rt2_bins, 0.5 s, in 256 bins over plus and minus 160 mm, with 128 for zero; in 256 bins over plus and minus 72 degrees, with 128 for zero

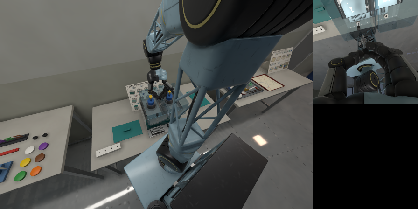R 356 -150 497, -34 7 -94, -54 -83 13, 12, tips 0 -18 175, 30 7 174, 0 18 178, -30 98 175. Base. Camera 0 156 993, 49 -39 -78, -62 -79 0

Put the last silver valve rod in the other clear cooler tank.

0 99 33 85 127 128 121 255 128 128 128 128 128 128 128 128 128 128 128 128 128 128 128
